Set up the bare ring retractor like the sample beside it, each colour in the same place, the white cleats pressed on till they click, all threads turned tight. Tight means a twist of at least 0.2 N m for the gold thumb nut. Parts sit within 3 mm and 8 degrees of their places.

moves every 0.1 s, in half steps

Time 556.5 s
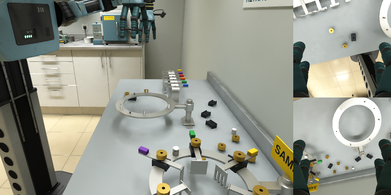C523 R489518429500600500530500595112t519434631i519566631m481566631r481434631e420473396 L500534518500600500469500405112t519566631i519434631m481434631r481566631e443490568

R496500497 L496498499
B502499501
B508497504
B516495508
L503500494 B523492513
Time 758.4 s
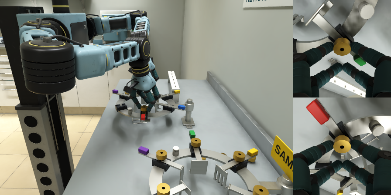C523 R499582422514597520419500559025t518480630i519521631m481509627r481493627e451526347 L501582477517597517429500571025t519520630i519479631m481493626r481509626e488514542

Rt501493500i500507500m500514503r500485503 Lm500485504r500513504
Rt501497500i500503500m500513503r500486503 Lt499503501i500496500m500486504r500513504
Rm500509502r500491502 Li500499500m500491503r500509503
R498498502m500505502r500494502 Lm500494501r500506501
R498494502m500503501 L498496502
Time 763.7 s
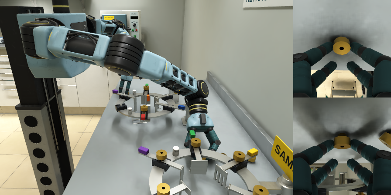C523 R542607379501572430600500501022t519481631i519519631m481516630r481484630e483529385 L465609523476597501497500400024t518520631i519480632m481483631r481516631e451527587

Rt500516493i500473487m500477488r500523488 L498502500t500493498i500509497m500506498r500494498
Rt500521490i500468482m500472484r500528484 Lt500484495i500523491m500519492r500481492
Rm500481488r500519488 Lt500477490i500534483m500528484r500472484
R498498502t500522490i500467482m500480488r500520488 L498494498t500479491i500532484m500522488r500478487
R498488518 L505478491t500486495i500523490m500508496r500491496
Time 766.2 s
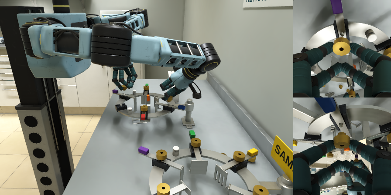C523 R519575434453572551426499433018t519483630i519517631m481505626r481495626e477521371 L477577458518597484566500575019t518517630i519482631m481494626r481505626e488511538

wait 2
L498500502
hold
R499498504 L499500504
R499498504 L499500504
hold
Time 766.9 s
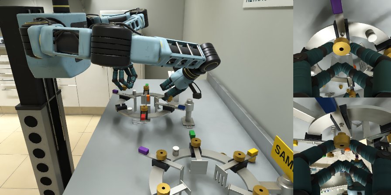C523 R519575434453572551426500433018t519483630i519517631m481505626r481495626e477521371 L477577458518597484566500575019t518517630i519482631m481494626r481505626e488511539

L497500504
Rt500521491i500466481
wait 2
L498500502
L498504502500498502500
R498502502 L498508502
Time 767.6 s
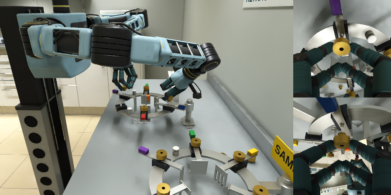C523 R519575434453572551426500433018t519483630i519517631m481505626r481495626e477521371 L477578458517597484566500575019t518517630i519482631m481494626r481505626e488511539

R495506503498500498500 L498510502500500502500
R495508503496500497500 L498510502500500502500
R495510503494500497500 L498508502499500504500
R498510502494500499500 L498508502
R498512502 L498510502
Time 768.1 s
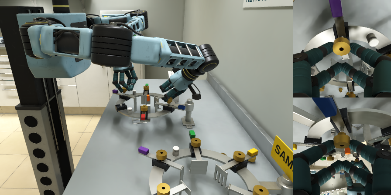C523 R519577434454574549426499433018t519483630i519517631m481505626r481495626e477521371 L477580458515598484566502575019t518517630i519482631m481494626r481505626e488513540

R498512502 L498512502
R498512500 L498514502
R498510500 L498510500
hold
L498502502
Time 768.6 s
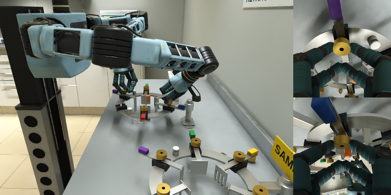C523 R519579434454574549426498433018t518483630i519517631m481505626r481495626e478522372 L477582458515598484566502575018t518517630i519482631m481494626r481505626e489514539

R498498502 L498498502
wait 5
Rt500511497i500481493m500490495r500510495
Rt499500500i500499500m500501500r500501500
Rt500498500i500502500m500502500r500498500
R495500503t500496500i500504500m500504500r500496500
Rt501494500i500506499m500510501r500488501
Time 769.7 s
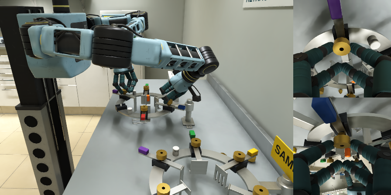C523 R519579434454574549426498433024t518480630i519520631m481508627r481493627e477522372 L477582458515598484566502575019t518517630i519482631m481494626r481505626e489514539

Rt500493501i500506500m500513503r500486503
Rt500497500i500504500m500512503r500487503
Rt500499501m500509503r500491503
Rm500506502r500494502
hold
